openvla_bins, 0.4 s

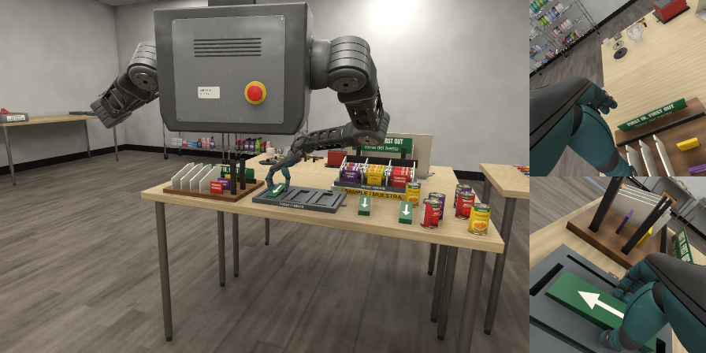R 57 48 1466, -1 98 22, -93 -9 36, 48, tips 15 15 125, 21 78 126, 4 78 125, -13 78 121. L -231 -259 1460, 0 97 24, -21 23 -95, 96, tips 15 12 123, 21 -106 124, 4 -106 125, -13 -107 122. Base. Camera 431, 0 -97 -24

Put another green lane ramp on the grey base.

132 108 121 128 128 128 144 128 126 128 128 130 128 128 130 128 128 131 128 128 128 128 128 128 128 255 128 128 128 128 128 128 128 128 128 128 128 128 128 128 128
